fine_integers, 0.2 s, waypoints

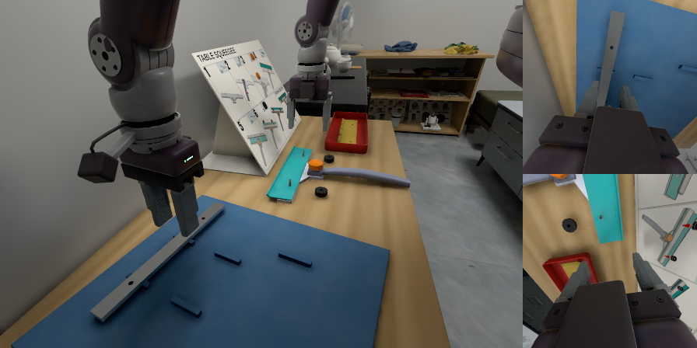R 470 -258 71, 0 0 -100, 99 15 0, 80. L 520 203 70, 0 -1 -100, -100 2 0, 40. Base. Camera 261 425 314, 40 -78 -48, -90 -44 -4
46962,-25797,7084,-20520,-23748,32,8008,51990,20294,6992,21980,-22360,197,4028,0,0,0

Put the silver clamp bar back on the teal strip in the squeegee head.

46966,-25769,7085,-20511,-23741,29,8008,52869,24033,6585,21872,-22580,134,4028,3,3,3
